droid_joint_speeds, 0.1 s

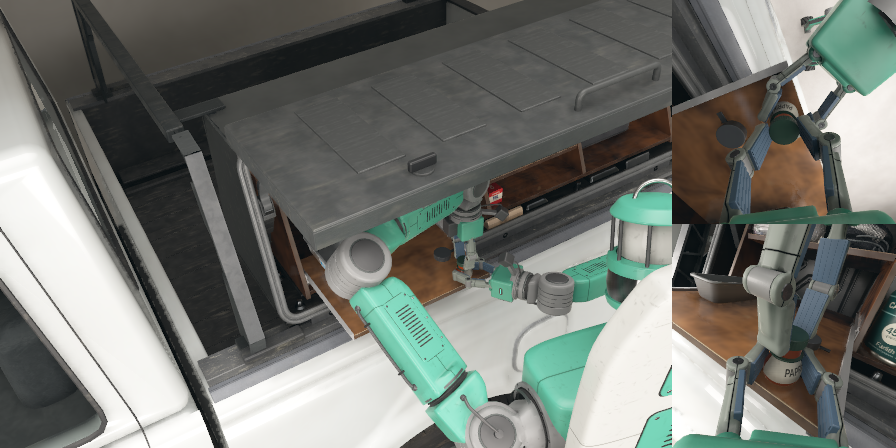R joints 75 12 97 119 -1 64 76, 479 140 16, 74 67 -8, 67 -74 0, 33. L joints 128 26 71 96 -57 -87 157, 475 137 52, 0 0 -100, -100 -7 0, 31. Torso joints 438. Base. Camera -637 643 1128, 77 -15 -62, -27 -96 -9

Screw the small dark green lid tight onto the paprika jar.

[0.00, 0.00, 0.00, 0.00, 0.00, 0.00, 0.00, 0.99, -0.01, 0.01, -0.03, 0.03, -0.02, 0.05, 0.01, 1.00, 0.000, 0.000, 0.000, 0.00]
